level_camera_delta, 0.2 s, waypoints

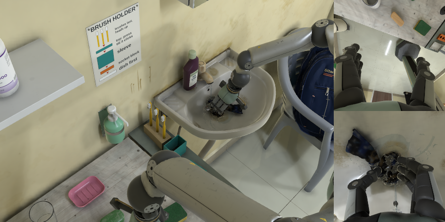R 262 1243 1131, -17 96 23, -72 4 -69, 36, tips 0 -28 145, 23 26 146, 0 26 147, -23 26 146. L -31 921 383, 0 100 0, 53 0 85, 126, tips 0 76 145, 23 -74 147, 0 -74 147, -23 -74 147. Base. Camera 1259, 1 75 66, 100 -1 0

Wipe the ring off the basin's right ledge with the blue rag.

R499504501500500499500t500500500i500500500m500500500r500500500 L501500500500500500500
